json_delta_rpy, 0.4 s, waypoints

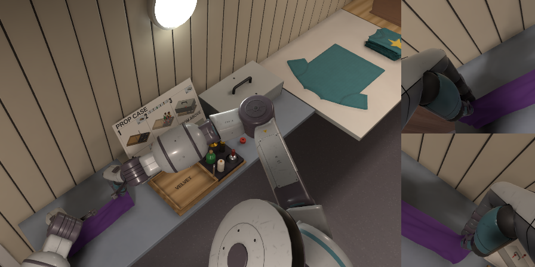R 775 -30 942, -1 0 -100, 100 9 -1, 0, tips 19 45 154, 26 62 154, 6 59 154. L 760 204 940, -1 0 -100, -100 -8 1, 0, tips 15 -47 153, 27 -61 154, 6 -65 156. Base. Camera -5 272 2230, 46 -44 -77, -68 -73 0

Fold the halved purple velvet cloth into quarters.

{"right": {"position": {"x": 40.6, "y": 0.9, "z": 31.1}, "rotation": {"roll": -0.3, "pitch": 0.3, "yaw": -4.2}, "thumb": {"thumb_x": 4.9, "thumb_y": 26.6, "thumb_z": -10.1}, "index": {"index_x": 3.0, "index_y": -17.1, "index_z": -7.0}, "middle": {"middle_x": 0.6, "middle_y": -6.2, "middle_z": -2.9}}, "left": {"position": {"x": 57.6, "y": -1.0, "z": 32.0}, "rotation": {"roll": -0.3, "pitch": 0.0, "yaw": -4.2}, "thumb": {"thumb_x": 8.8, "thumb_y": -26.8, "thumb_z": -9.8}, "index": {"index_x": 1.2, "index_y": 15.7, "index_z": -6.3}, "middle": {"middle_x": 0.7, "middle_y": 11.5, "middle_z": -5.9}}, "base": {"forward": 0.1, "left": -0.1, "turn_left": 0.0}}
